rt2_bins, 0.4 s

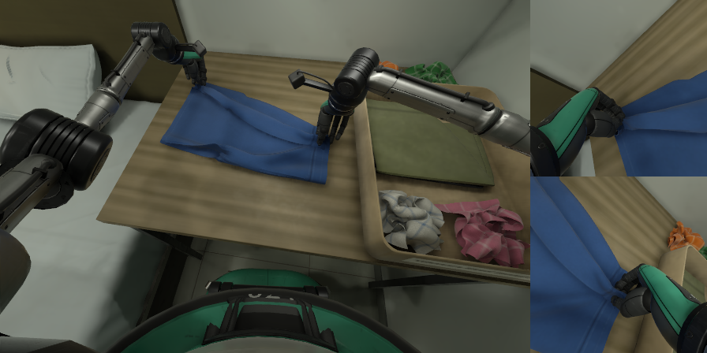R 507 -131 811, -33 6 -94, 93 -17 -34, 2, tips 17 42 123, 22 59 126, 4 58 125, -12 54 122, -28 55 109. L 733 243 811, 0 0 -100, -98 22 0, 0, tips 16 -52 119, 20 -58 126, 4 -51 124, -12 -50 122, -28 -52 109. Base. Head 2 52. Camera 138 3 1253, 49 3 -87, 4 -100 -1

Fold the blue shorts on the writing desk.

0 128 128 128 124 110 128 214 125 101 137 129 144 133 128 137 130 128 136 128 128 136 128 128 128 128 126 125 128 217 127 145 133 128 118 130 128 121 129 128 121 128 128 121 128 128 128 128 128 128
